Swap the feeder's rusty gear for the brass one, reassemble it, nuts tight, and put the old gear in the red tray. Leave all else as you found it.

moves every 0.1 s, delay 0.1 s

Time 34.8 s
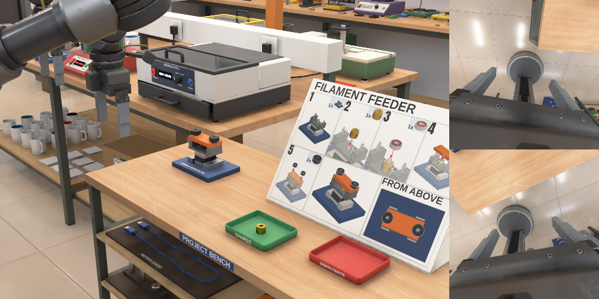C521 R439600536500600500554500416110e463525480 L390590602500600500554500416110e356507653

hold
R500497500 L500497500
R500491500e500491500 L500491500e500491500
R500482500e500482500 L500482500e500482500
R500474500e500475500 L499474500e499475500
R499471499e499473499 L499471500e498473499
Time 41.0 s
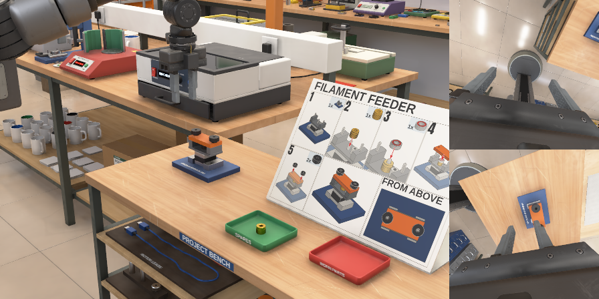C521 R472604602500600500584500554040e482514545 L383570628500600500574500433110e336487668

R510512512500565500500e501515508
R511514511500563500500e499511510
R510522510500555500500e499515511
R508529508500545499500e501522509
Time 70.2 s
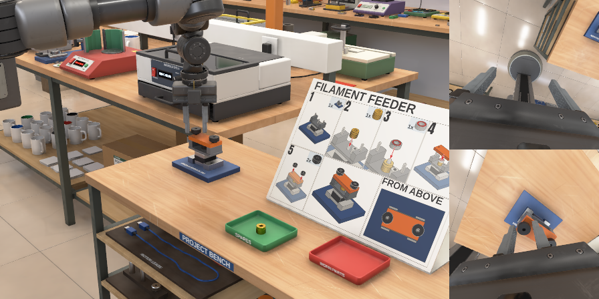C521 R478627608500600500600500490034e483535553 L383570628500600500574500433110e336487668

R499500500500554500500
R500499500500531500500
hold
hold
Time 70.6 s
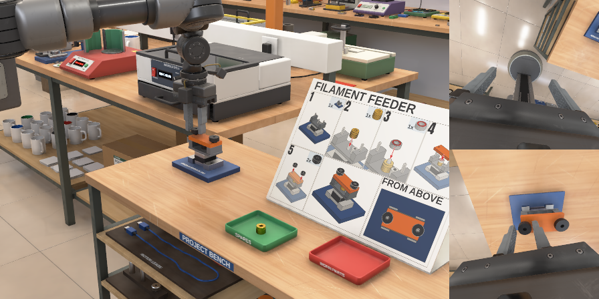C521 R478627609500600500577500436034e484537552 L383570628500600500574500433110e336487668

hold
R500500500500500500466
hold
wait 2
R499500500
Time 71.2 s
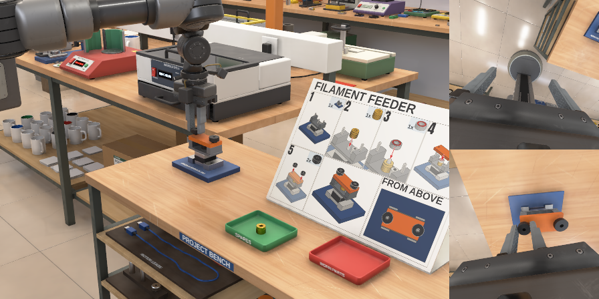C521 R478627608500600500577500436024e484537552 L383570628500600500574500433110e336487668

hold
R499500500500496500500
R499500500500476500500e499492501
R499500500500453500500
R499500500500438500500
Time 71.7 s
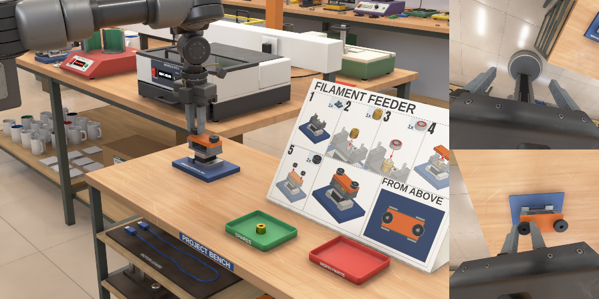C521 R478627608500600500582499443024e484536553 L383570628500600500574500433110e336487668

R499500500500433500500e497487503
R499500500500433500500
R500500500500433500500
R500500500500434500500e496487504
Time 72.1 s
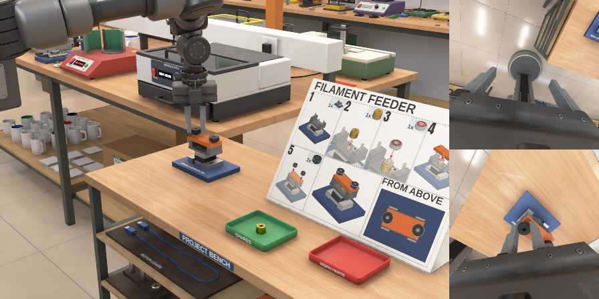C521 R478627608500600500597499523024e482531554 L383570628500600500574500433110e336487668

R500500500499434500500
R500500500499433500500e497492503
R500500500499433500500
R500500500499433500500e500500500
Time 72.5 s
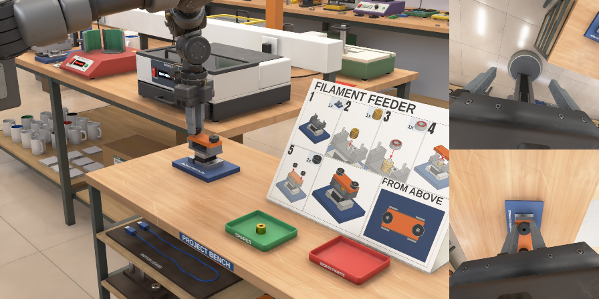C521 R478627608500600500536500593024e481526555 L383570628500600500574500433110e336487668

R500500500500433500500
R501500500500433500500e500500500
R501500500500433500500e499500502
R500500501500433499500e500500500
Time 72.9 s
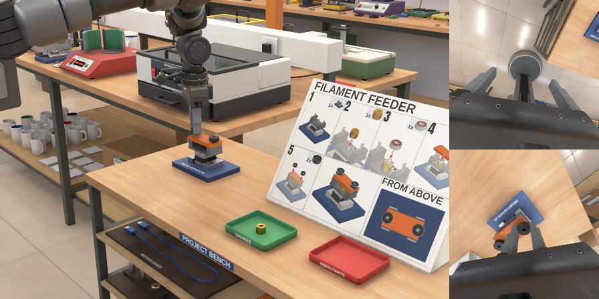C521 R478627608500600500462500593024e481526555 L383570628500600500574500433110e336487668

R500500501500434499500e500502501
R500500501500433499500
R500500501500433499500e500500500
R500500501500433499500e499501502
